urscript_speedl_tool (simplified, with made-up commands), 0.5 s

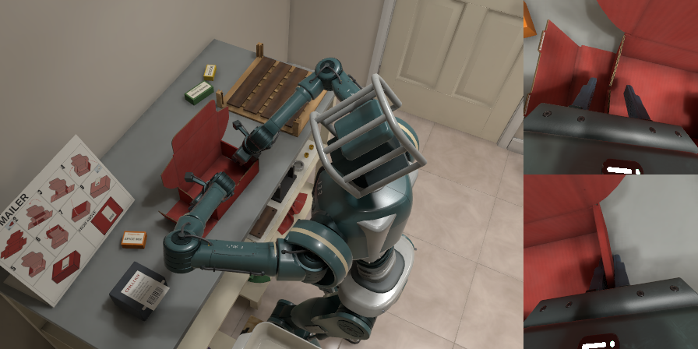R -92 1336 1116, -42 85 32, 54 -5 84, 12. L -213 1314 904, -45 85 28, 55 2 84, 51. Base. Camera 1365, 0 79 61, 100 0 0

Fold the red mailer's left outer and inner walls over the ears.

right: speedl(in_tool([-0.004, 0.000, 0.008, 0.00, 0.00, 0.00]), a=5)
right: rq_move(230)
left: speedl(in_tool([0.029, -0.051, -0.096, -0.19, -0.59, -0.04]), a=5)
left: rq_move(47)
set_base([0.000, 0.000, 0.000])
